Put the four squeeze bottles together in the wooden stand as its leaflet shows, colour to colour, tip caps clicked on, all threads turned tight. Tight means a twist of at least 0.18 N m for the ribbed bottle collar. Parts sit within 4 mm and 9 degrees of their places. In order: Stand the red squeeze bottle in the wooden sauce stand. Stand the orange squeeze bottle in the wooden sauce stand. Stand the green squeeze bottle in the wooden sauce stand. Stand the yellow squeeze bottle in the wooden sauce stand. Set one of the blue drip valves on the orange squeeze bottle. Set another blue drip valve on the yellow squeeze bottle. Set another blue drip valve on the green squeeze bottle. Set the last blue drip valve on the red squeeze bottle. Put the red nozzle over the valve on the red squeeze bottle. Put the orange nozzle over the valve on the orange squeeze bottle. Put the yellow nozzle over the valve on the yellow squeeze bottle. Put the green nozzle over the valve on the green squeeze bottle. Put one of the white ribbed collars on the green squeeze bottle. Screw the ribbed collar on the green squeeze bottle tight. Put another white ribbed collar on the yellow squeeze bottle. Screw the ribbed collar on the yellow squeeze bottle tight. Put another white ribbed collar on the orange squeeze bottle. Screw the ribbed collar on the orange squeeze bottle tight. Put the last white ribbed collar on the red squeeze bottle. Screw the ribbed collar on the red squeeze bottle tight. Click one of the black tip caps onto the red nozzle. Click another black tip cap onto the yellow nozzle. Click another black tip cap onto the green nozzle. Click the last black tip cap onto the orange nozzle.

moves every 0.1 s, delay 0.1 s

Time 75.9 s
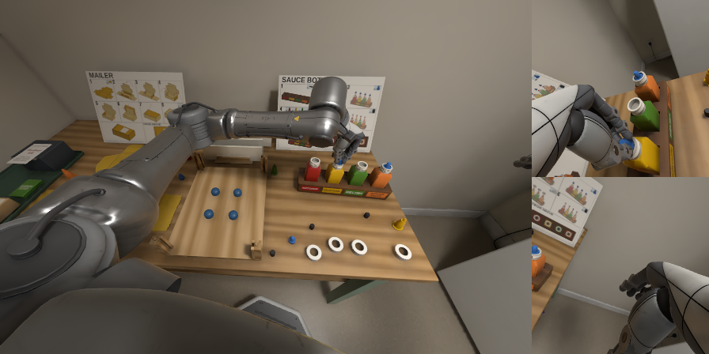C549 R641575305500600500534500594103t509490633i525612635m506613635r489613631e645527196 L559602353500600500410500456006t516464635i526442636m507440636r489455563e449571351

Lt500503500i499497500m500497500
Lt499506500i499492500m500492500r500501502
Lt499508499i500486500m500489499r500502505
Lt498510500i500487500m500488500r500501506
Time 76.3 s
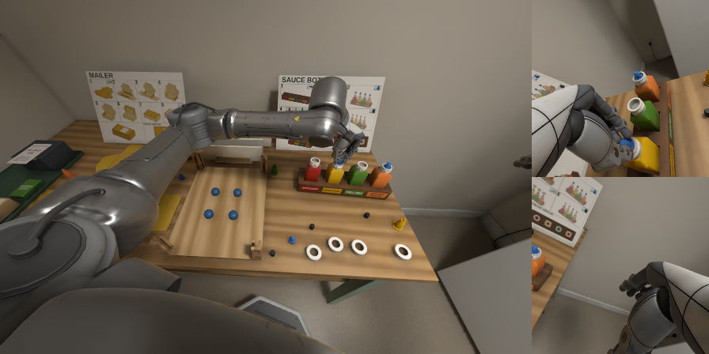C549 R641575306500600500534500594103t509490633i525612635m506613635r489613631e645527196 L559601353500600500410500456016t515468635i525437636m507435636r489455564e449571351

Lt499506500r500501505
Lt500502500r500500503
L498494498t500499500m500499500r500500502
L496485496500502500500
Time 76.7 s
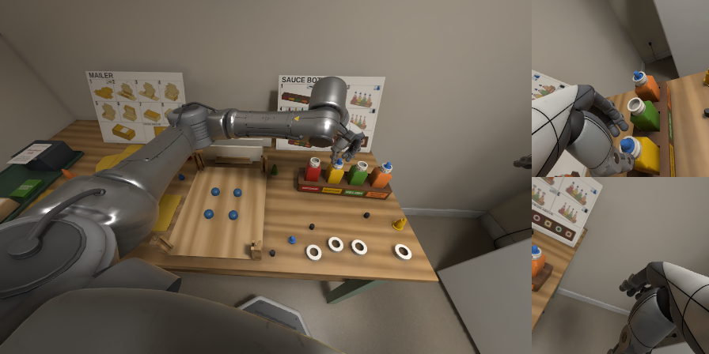C549 R641575305500600500534500594103t509490633i525612635m506613635r489613631e645527196 L559601353500600500410500456033t514474634i525426636m507425636r489456570e449571351

L492480491500505500500t500499500
L487485484500509500500
L483493479500514500500
L481500477500517500500
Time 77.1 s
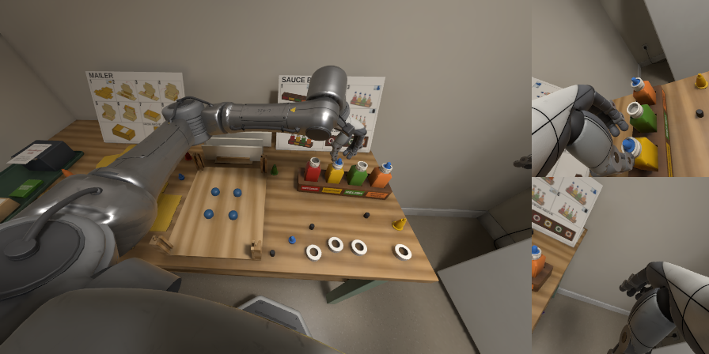C549 R641575305500600500534500594103t509490633i525612635m506613635r489613631e645527196 L555595349500600500406500465032t515474634i525426636m507425636r489456571e444567352

L480503477500519500500
L481504477499519500500
L483504478499519500500
L484504479499519500500
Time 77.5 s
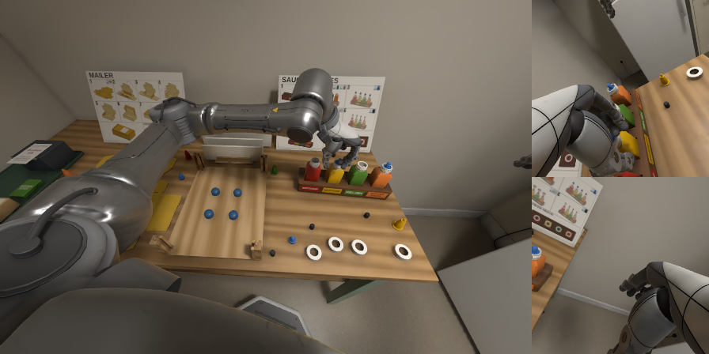C549 R641575306500600500534500594103t509490633i525612635m506613635r489613631e645527196 L548597339500600501400500490032t515474634i525426636m507425636r489456571e437568351

L484504480499520500500
L484503481500520500500
L485503481500519500500
L485503481499519500500
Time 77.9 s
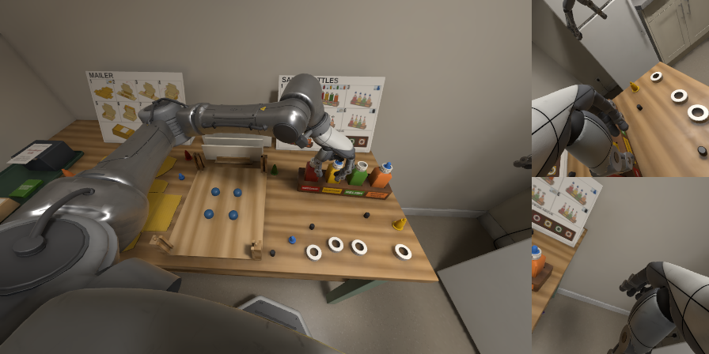C549 R641575306500600500534500594103t509490633i525612635m506613635r489613631e645527196 L541599330501600501402500522032t515474634i525426636m507425636r489456571e432568351

L485503482499519501500
L485504482499519501500
L485504482499520500500
L485503481499520500500
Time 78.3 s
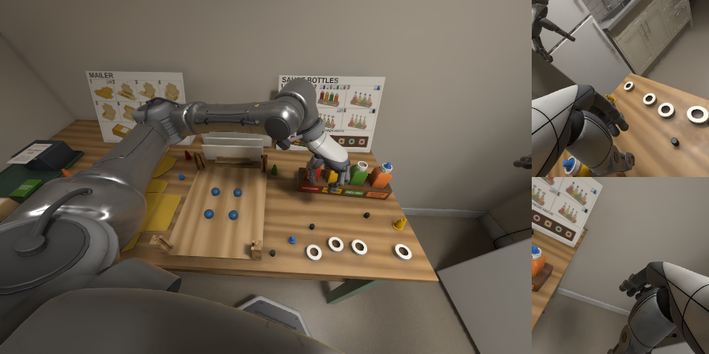C549 R641575306500600500534500594103t509490633i525612635m506613635r489613631e645527196 L536600324500600500410500544032t515474634i525426636m507425636r489456571e429568350

L485503481500519500500
L486504482500519500500
L486505482499519501500
L486505482499519501500
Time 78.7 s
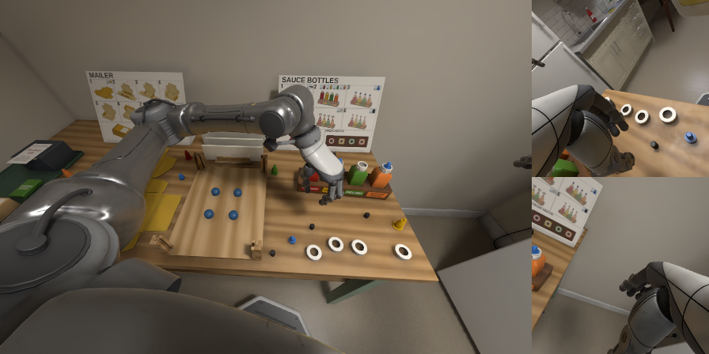C549 R641575306500600500534500594103t509490633i525612635m506613635r489613631e646527196 L530602317501600501426500567032t515474634i525426636m507425636r489456571e429569350

L485506482500519500500
L485508481500520500500
L485510481499519501500
L486513482499519501500
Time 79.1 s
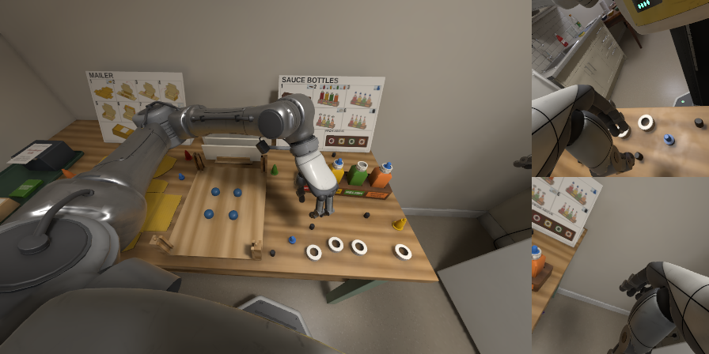C549 R641575306500600500534500594103t509490633i525612635m506613635r489613631e646527196 L525605309501600500448500585032t515474634i525426636m507425636r489456571e431571350

L486516483500519500500
L487520484500519500500
L489523486500518501500
L492525490500516501500
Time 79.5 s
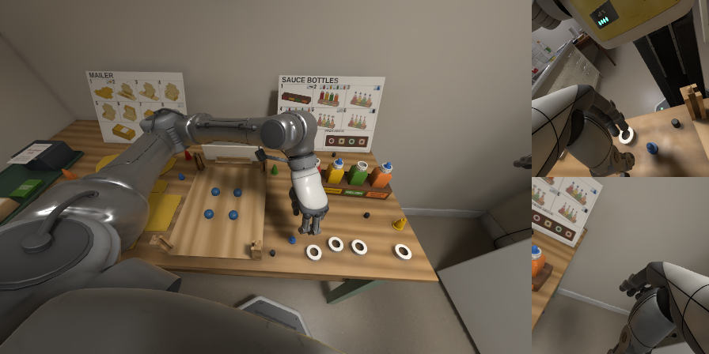C549 R641575306500600500534500594103t509490633i525612635m506613635r489613631e646527196 L519613302501600500473500596032t515474634i525426636m507425636r489456571e433576349

L495525494500513500500
L497522497500508500500
L498516498500504500500
L499508499
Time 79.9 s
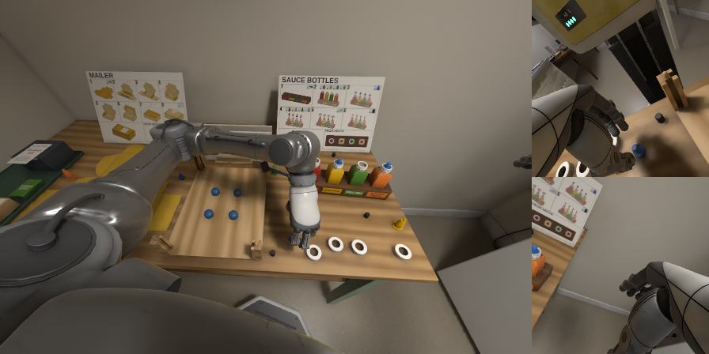C549 R641575306500600500534500594103t509490633i525612635m506613635r489613631e645527196 L518623300500600499489501599032t515474634i525426636m507425636r489456571e435582348

hold
hold
hold
L498506500t501497500i500505500m500503500
L498512501t501495500i500507500m500506500
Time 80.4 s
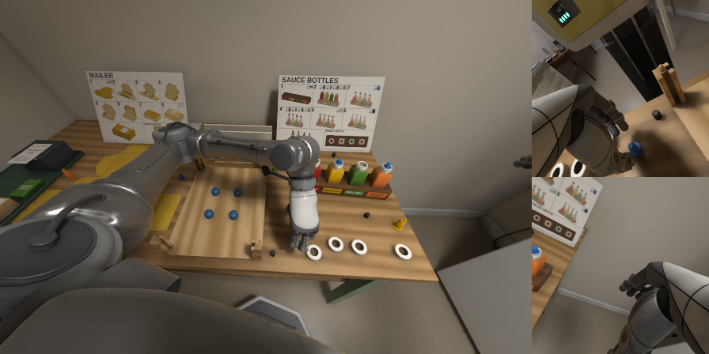C549 R641575306500600500534500594103t509490633i525612635m506613635r489613631e645527196 L518624300500600500489500599032t515474634i525426636m507425636r489456571e435583348

L499514501t501495500i500507500e499505498
L499510500t501496500i500507499m500506499
L499506499t501496500i500507499m500506499
Lt501496500i500506500m500505500
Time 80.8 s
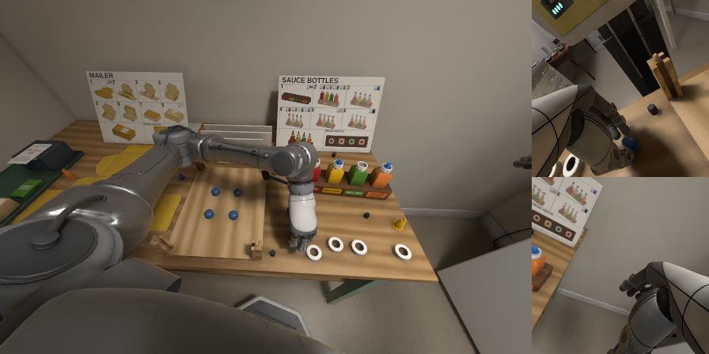C549 R641575306500600500534500594103t509490633i525612635m506613635r489613631e645527196 L518630301500600499489501599018t516468634i525435636m507432635r489456571e435585347

Lt501496500i500505500m500504500
Lt501496500i500505500m500504500
L498499500t501496500i500506500m500505500
Lt501496500m500505500
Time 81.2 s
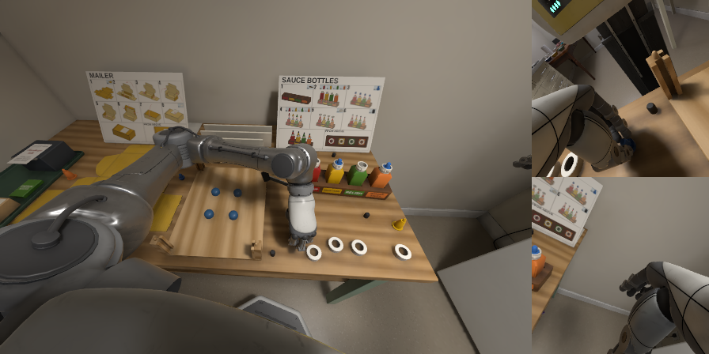C549 R641575306500600500534500594103t509490633i525612635m506613635r489613631e645527196 L518630301500600500489500599007t516463634i525442636m507438635r489456571e435585347

Lt500499500i500502499m500501500
Lt500495499i499502499m500501499r500500499
Lt501492497i499502498m500502498r500500497
Li499504499m499504498
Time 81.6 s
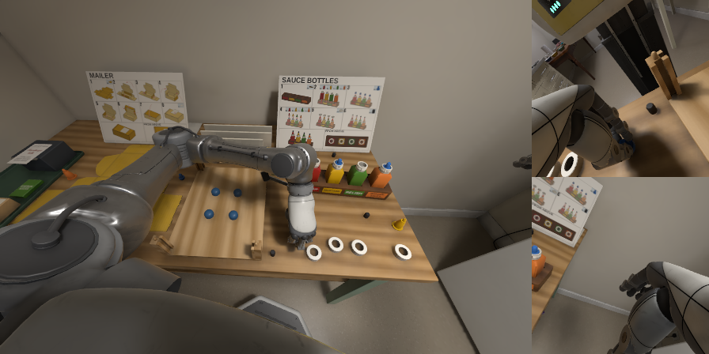C549 R641575306500600500534500594103t509490633i525612635m506613635r489613631e645527196 L518630301500600500489500599004t517462634i525444636m507439635r489456570e434585347

L499497499t500495499i500503499m499503499r500500497
L499485500500499500500t500496499r500500497
L501471501500497500500t500496499r500499497
L505458505500491500500t500496499m500504499
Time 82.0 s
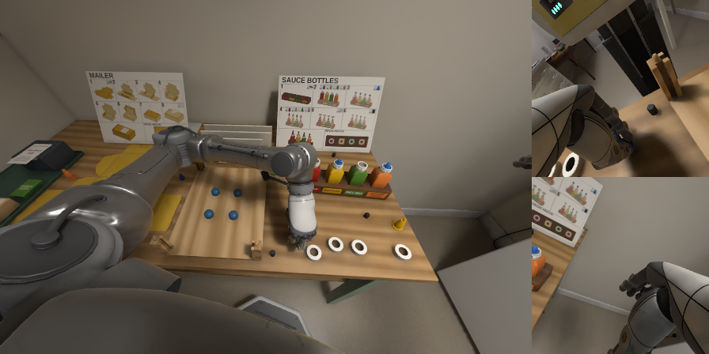C549 R641575306500600500534500594103t509490633i525612635m506613635r489613631e646527196 L518624301500600500487500599002t517461634i526445635m506439635r489456566e435582348

L511452509500486500500t500495499
L519455516500483500500t500494499m500504498r500500499
L526462522500481500500t500493498m500504498
L530471526500480500500t500493498i499502500m500505498r500499498
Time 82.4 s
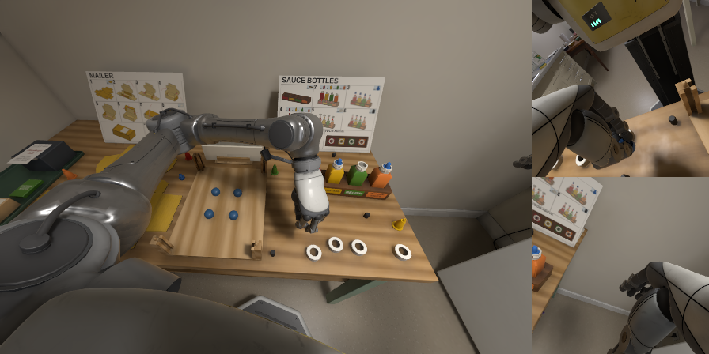C549 R641575306500600500534500594103t509490633i525612635m506613635r489613631e646527196 L524608306500600500468500595002t517461634i526445635m506440636r489455565e437571351

L531479527500480500500t500494498
L532485528500481499500t500494498i499503499
L532488528500481499500t500494498
L532490527501480499500t500493498
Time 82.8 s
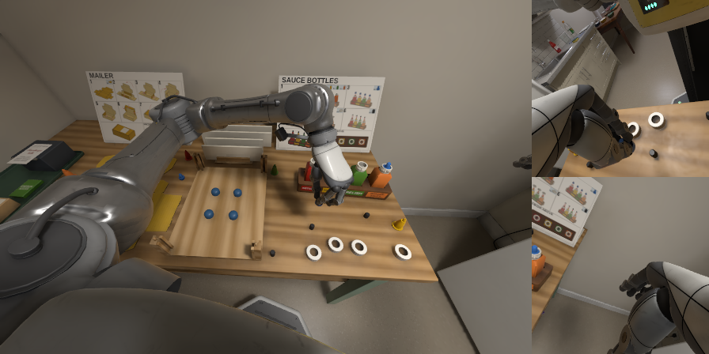C549 R641575306500600500534500594103t509490633i525612635m506613635r489613631e645527196 L538600317499600499443500582002t517461634i525446635m506440636r489454563e443566352

L531491527501480500500t500493498i500502499
L532491528501480499500t500493498
L532491528501480499500t500493498e517489501
L534490529501480499500t499493498m500505497
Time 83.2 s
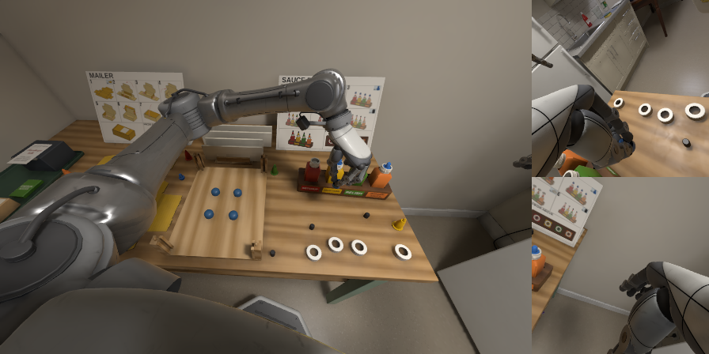C549 R641575306500600500534500594103t509490633i525612635m506613635r489613631e645527196 L551596329499600499422500563002t517461634i526446635m507440636r489454563e450562352

L535490530501481499500t499493498i499501500
L537490532501481499500t499493498
L537490533501481499500t499493498
L534496529501484499500t499494498
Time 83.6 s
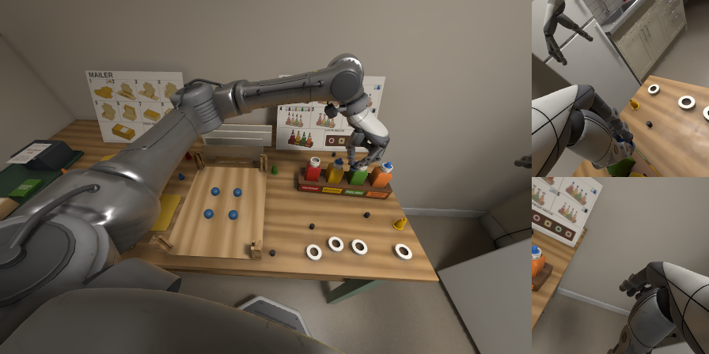C549 R641575305500600500534500594103t509490633i525612635m506613635r489613631e645527196 L569590344499600499407499536002t517461634i525445636m507440635r489454563e461557352

L527505523502488499500t499494498
L516513514502492499500t499493498
L506516506t499493498
L500512501t499493498
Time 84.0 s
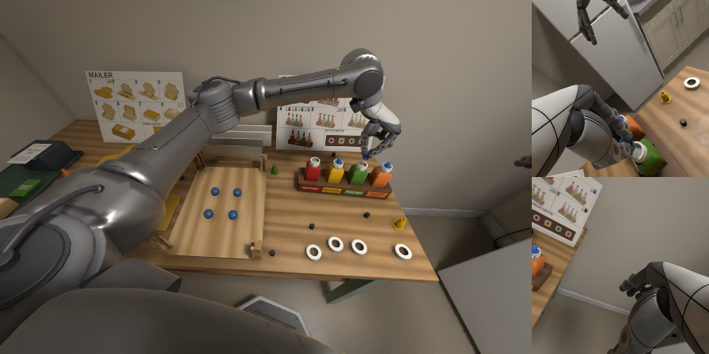C549 R641575305500600500534500594103t509490633i525612635m506613635r489613631e645527196 L577595351499600499403499524002t517461634i525445636m507440635r489454563e467558350

Lt499493498
L498500499t499493498
Lt499494498
Lt499494498
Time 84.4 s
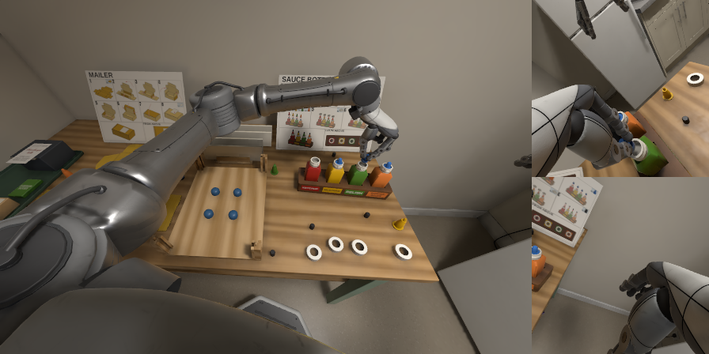C549 R641575305500600500534500594103t509490633i525612635m506613635r489613631e645527196 L577596351500600500403500524002t517461634i525445636m507440635r489454563e467559350

Lt499493498
L499501499t499493498
L499505498t499493498
L499508498t499493498
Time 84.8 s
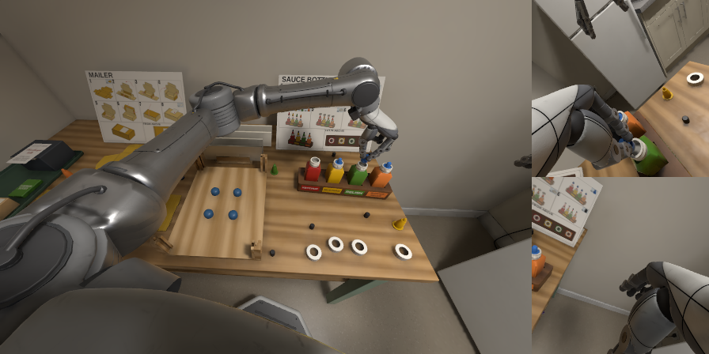C549 R641575305500600500534500594103t509490633i525612635m506613635r489613631e645527196 L577597351500600500403500525002t517461634i525445636m507440635r489454563e467560350

L499508498t499493498
L499508499t499493498
L498507499t498494498
L498506499t498494498
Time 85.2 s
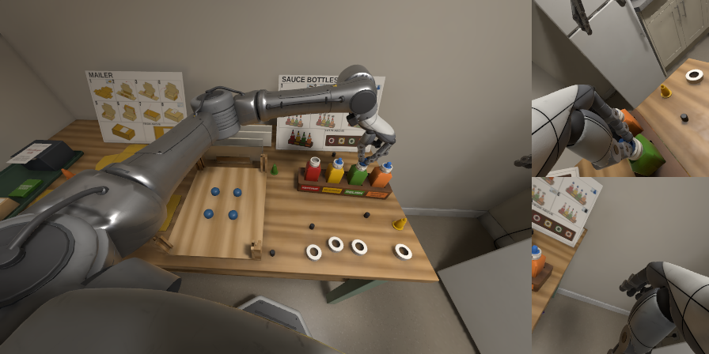C549 R641575305500600500534500594103t509490633i525612635m506613635r489613631e645527196 L577601350500600500403500525002t517461634i525445636m507440635r489454563e467562350

Lt498493498
L499500499t498493498
Lt498493498
Lt498493498
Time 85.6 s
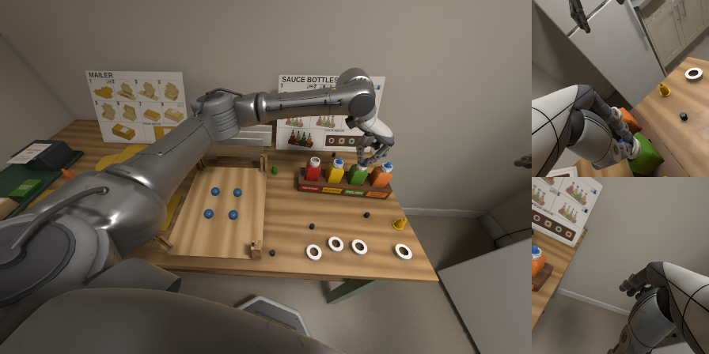C549 R641575306500600500534500594103t509490633i525612635m506613635r489613631e645527196 L577601350500600500403500525002t517461634i525446636m507440635r489454563e467563350

Lt499497499i500501500m500502499
Lt500499500i500499500m500501500
L499498499t500501500m500499500
hold
Lt500501500i500498500m500499500
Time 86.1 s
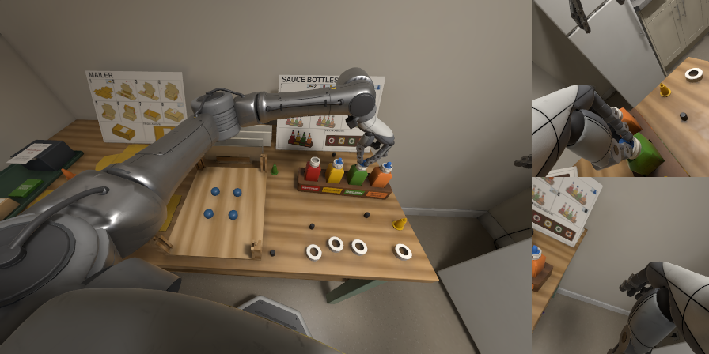C549 R641575305500600500534500594103t509490633i525612635m506613635r489613631e645527196 L577601350500600500403500525005t516463634i525445636m507439635r489454563e467563350

Lt500501500i500498500m500499500
Lt499505500i500494500m500495500
Lt499509500i500487500m500491500r500501504
Lt498510500i500485501m500489500r500501505
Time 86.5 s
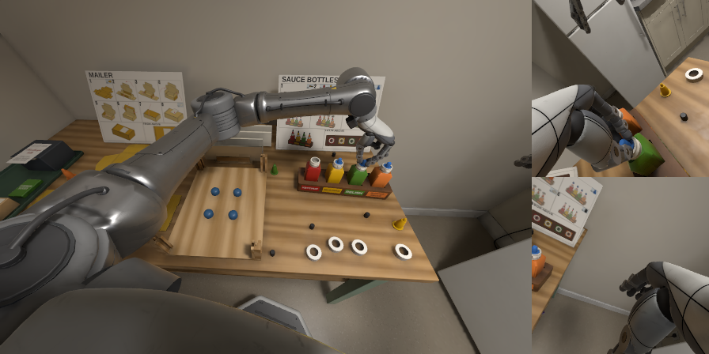C549 R641575305500600500534500594103t509490633i525612635m506613635r489613631e645527196 L577601350500600500403500525019t515469634i525435635m507432635r489455565e467563350

Lt499508500i500487500m500492500r500501506
Lt499504500r500501504
Lt500501500m500498500r500501503
L498498500t500499500
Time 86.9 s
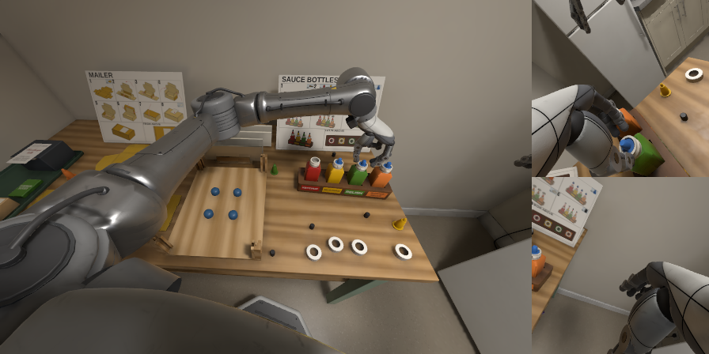C549 R641575305500600500534500594103t509490633i525612635m506613635r489613631e645527196 L577601350500600500403500525033t514475634i525426635m507426635r489456570e467563350

L495488500500499500500
L490476500e494485502
L476473501500498500500e481483505
L461477502500497500500
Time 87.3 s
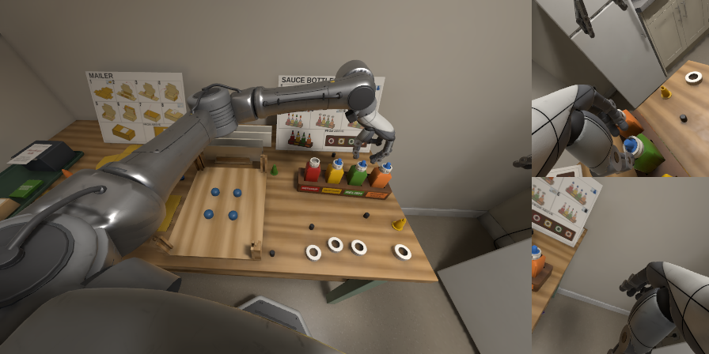C549 R641576305500600500534500594103t509490633i525612635m506613635r489613631e645527196 L570594351500600500403500522032t515474634i525425635m507425635r489456571e462559351

L448488503500495500500
L443495504500495500500
L441502504499495500500
L441504504499494501500
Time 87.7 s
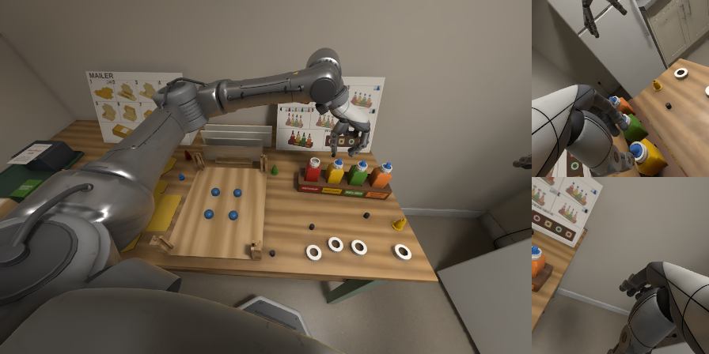C549 R641575305500600500534500594103t509490633i525612635m506613635r489613631e645527195 L551592352501600501401500516032t515474634i525425635m507425635r489456571e440559353

L441505504499493501500
L441505504499493501500
L440506504499493501500e443499485
L441506504499493501500e445495482
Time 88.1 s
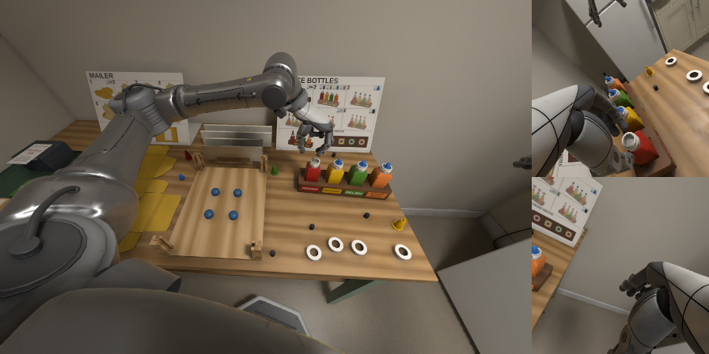C549 R641576305500600500534500594103t509490633i525612635m506613635r489613631e645527195 L524594355500600500400500505032t515474634i525425635m507425635r489456571e416560348

L441506503499493501500
L441505504500493500500
L440505504500493500500
L441506504499492501500
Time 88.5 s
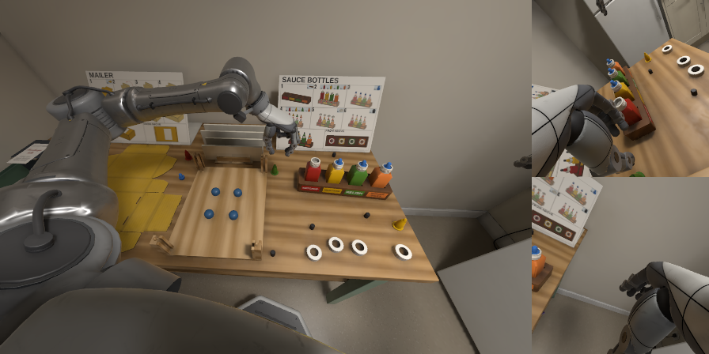C549 R642575306500600500534500594103t509490633i525612635m506613635r489613631e646527196 L500596357500600501400500494032t515474634i525425635m507425635r489456571e393556337

L441506504499492501500
L441505504499492501500
L441505504500492501500
L441505504500492500500
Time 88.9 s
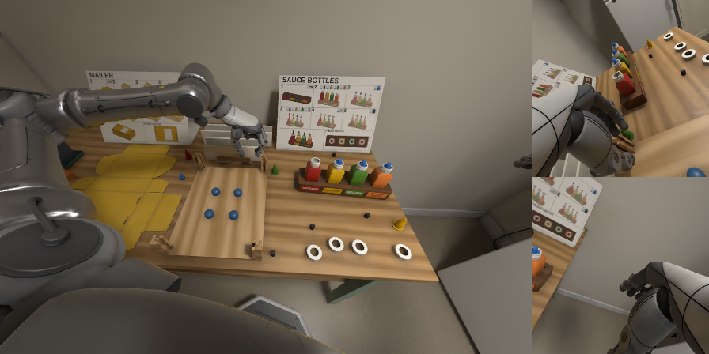C549 R642575306500600500534500594103t509490633i525612635m506613635r489613631e646527196 L479599359500600500401500484032t515474634i525425635m507425635r489456571e374549321

L442505503500493500500
L442506503499493501500
L442505504499493501500
L442505504500493501500
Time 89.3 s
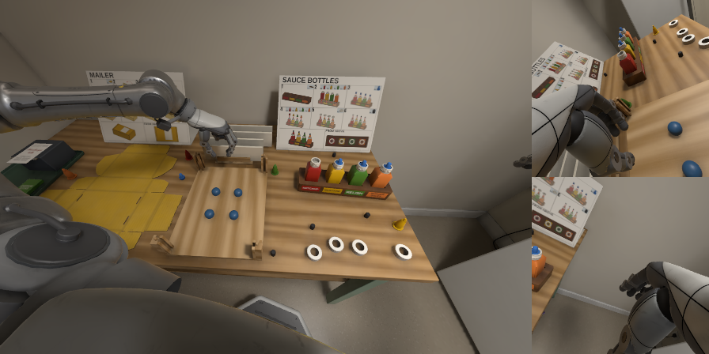C549 R642575306500600500534500594103t509490633i525612635m506613635r489613631e646527196 L455601361500600500404500474032t515474634i525425635m507425635r489456571e363536302

L442505504500493501500
L442505503500493500500
L442505504500493500500
L444506504500494501500
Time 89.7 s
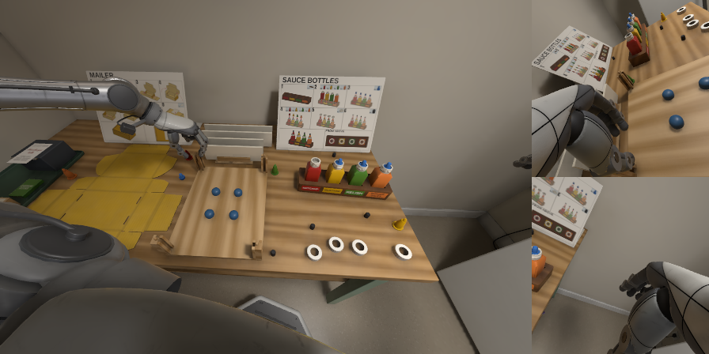C549 R642575306500600500534500594103t509490633i525612635m506613635r489613631e646528196 L431603363501600500407501464032t515474634i525425635m507425635r489456571e360522289

L453513503499495501500
L465522501499496501500
L480532500500497501500
L492538499500497501500
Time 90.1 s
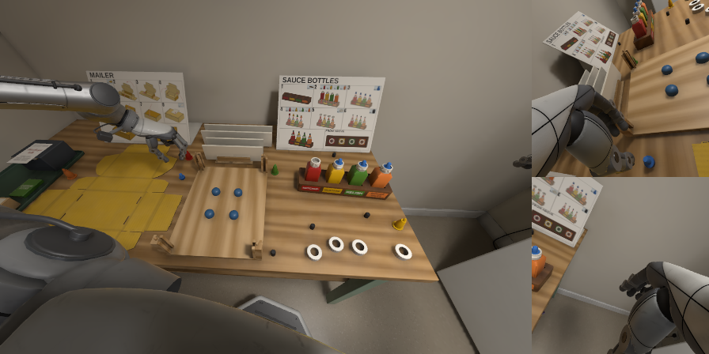C549 R642575306500600500534500594103t509490633i525612635m506613635r489613631e646528196 L416614364500600500409500458032t515474634i525425635m507425635r489456571e360520286

L498534499
L500525499
L501513499501499500500
hold
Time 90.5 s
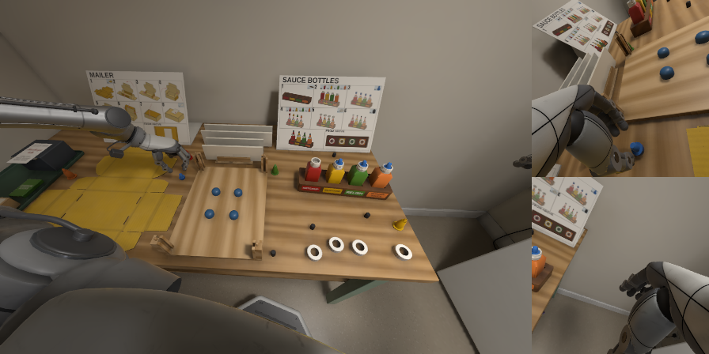C549 R642575306500600500534500594103t509490633i525612635m506613635r489613631e646527196 L416624364500600499410500456032t515474634i525425635m507425635r489456571e360526290

hold
hold
hold
hold
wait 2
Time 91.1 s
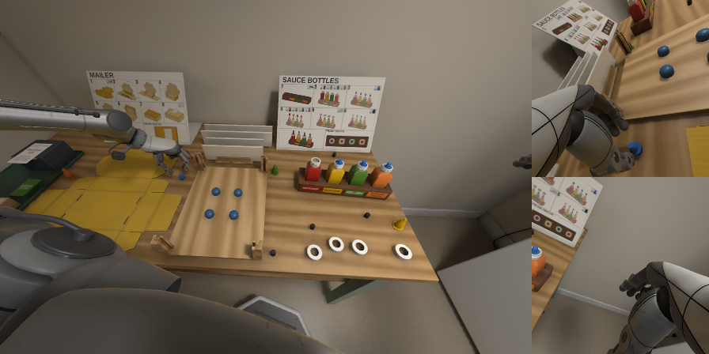C549 R642575306500600500534500594103t509490633i525612635m506613635r489613631e646528196 L416624364500600500410500456032t515474634i525425635m507425635r489456571e360526290

hold
L501507499t501496500i500503500m500503500
L501514499t501494500i500505500m500505500
L501516499i500505500m500505500
L500512500t501495500i500505500m500505500
Lt501496500i500505500m500505500
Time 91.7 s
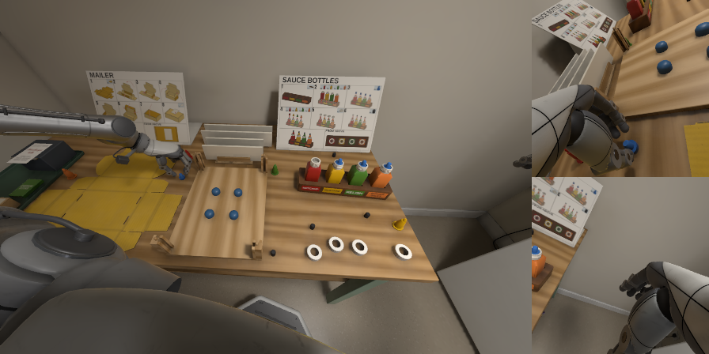C549 R642575306500600500534500594103t509490633i525612635m506613635r489613631e646528196 L416629364500600500410500456020t516467634i525431635m507431635r489456571e359529292

L500501499t501496500i500505500m500505500
Lt501496500i500505500m500505500
Lt501496500i500505500m500505500
Lt501496500i500505500m500505500
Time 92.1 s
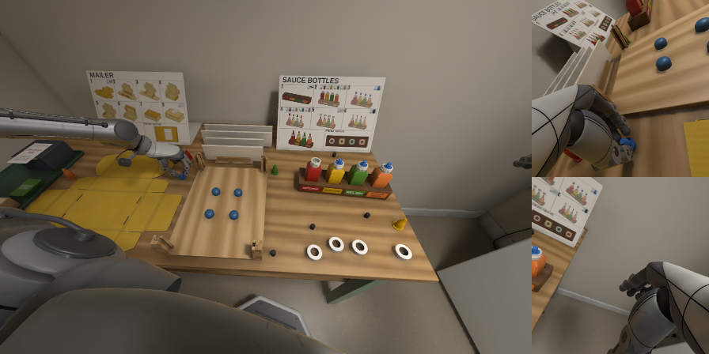C549 R642575306500600500534500594103t509490633i525612635m506613635r489613631e646527196 L416630364500600500410500456010t516463634i525437636m507436636r489456571e359530292

Lt501496500i500506500m500506500
Lt500501500i500506500m500506500
Lt500497499i500502499m500501499
Lt501491497i499502498m500502498r500500498
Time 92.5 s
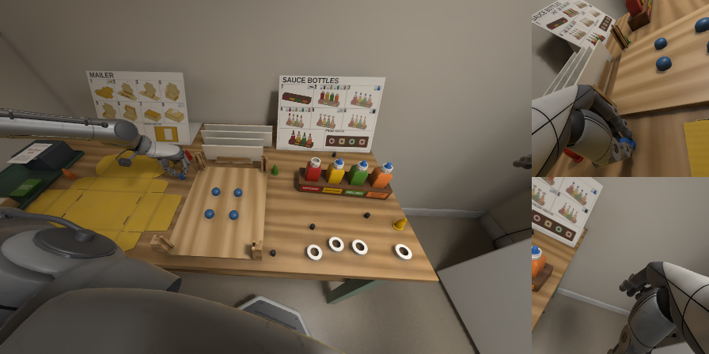C549 R642575306500600500534500594103t509490633i525612635m506613635r489613631e646528196 L416630364500600500410500456005t516463635i526442636m507442636r489456571e359530292

Lt501490497r500500497
L499497499t501491498i499503499m500503499r500500497
L499486499t501493498m499504498r500500497
L500471499i499505499r500500497
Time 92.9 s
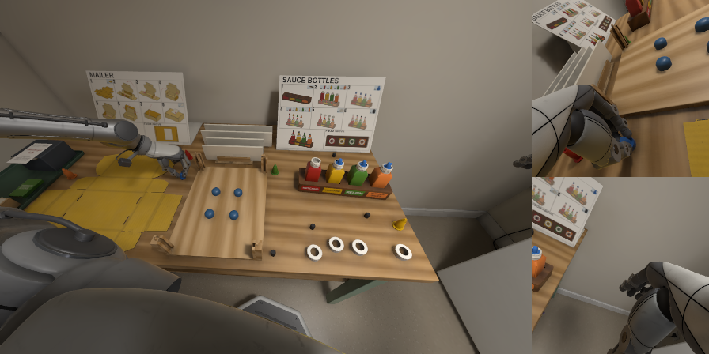C549 R642575306500600500534500594103t509490633i525612635m506613635r489613631e646528196 L416629364500600500410500456004t517460634i526440636m507440636r489456568e359528291

L503457499t501493498r500500497
L508449498
L517448498t501493498r500499498
L528453498
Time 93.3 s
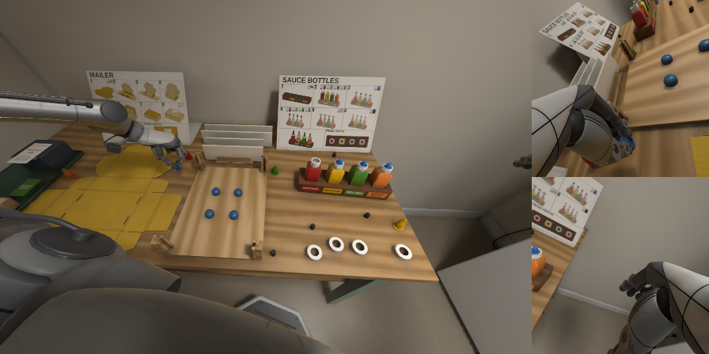C549 R642575306500600500534500594103t509490633i525612635m506613635r489613631e646528196 L419611364500600500410500456003t517460634i526440636m506441635r489456564e361519286

L539464497
L547474497
L552485496
L555492496
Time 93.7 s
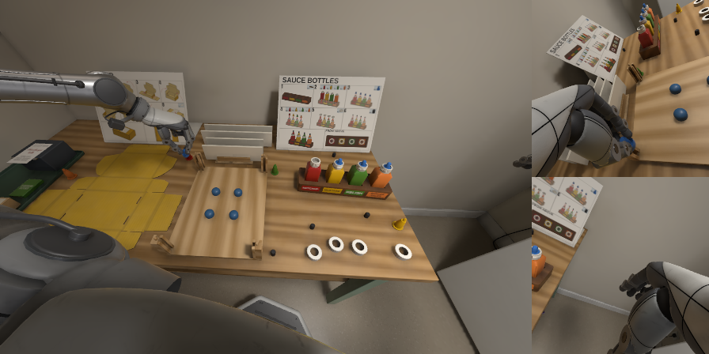C549 R642575306500600500534500594103t509490633i525612635m506613635r489613631e646528196 L435597363499600500410499456003t517460634i526441636m506441635r489455563e361522290

L556496496e504538537
L556497496e509538541
L556498496
L556498495
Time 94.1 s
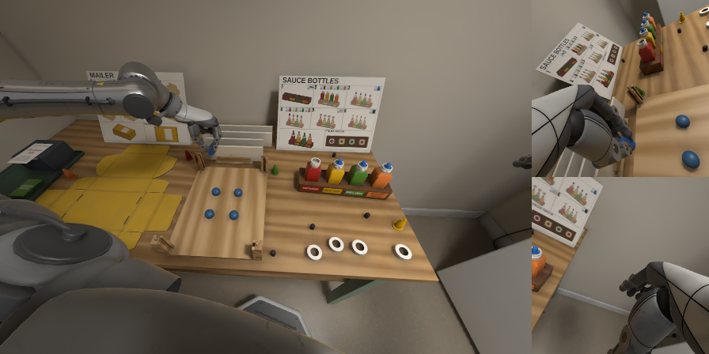C549 R642576306500600500534500594103t509490633i525612635m506613635r489613631e646528196 L459596361499600500410499456003t517460634i526441636m506441635r489455563e364539306

L555498496t500493498i499505498m500503499r500499499
L556498495
L556498495t500493498
L556497495t500493498
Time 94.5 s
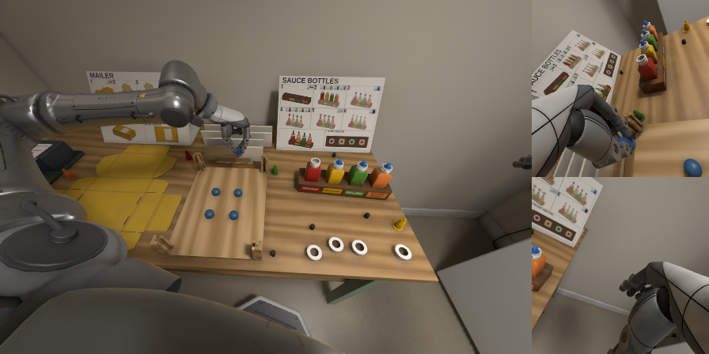C549 R642576306500600500534500594103t509490633i525612635m506613635r489613631e646527196 L482596360499600499410499456003t517460634i526441636m506441635r489454562e378554325

L555497496t500493498
L555498496t500493498
L555498496t500493498e554512533
L555497495t500493498e555510529
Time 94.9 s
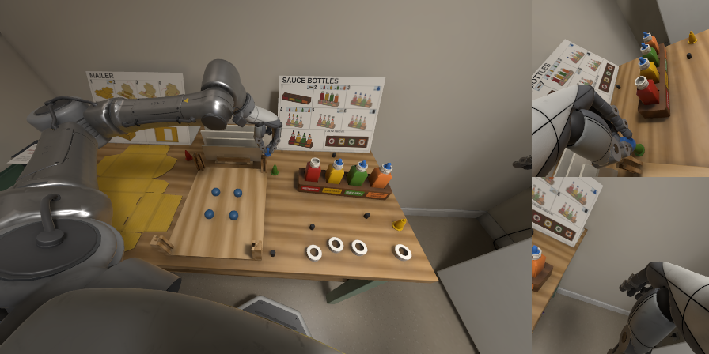C549 R642576306500600500534500594103t509490633i525612635m506613635r489613631e646527196 L506595358499600499410499456003t517460634i526441636m506441635r489454562e399562341

L555497496t500493498e557508525
L554498496t500493498
L548499496t500493498
L541500496t500493498
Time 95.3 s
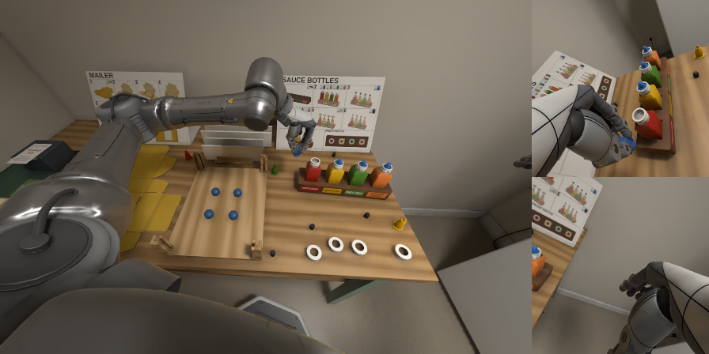C549 R641575305500600500534500594103t509490633i525612635m506613635r489613631e646527196 L529594357499600499410499456003t517460634i526441636m506441635r489454562e422564349

L528504498t500493498
L516508499t500493498
L506506500t500493498
L500502499t499495499i499504499m501502500r500500501
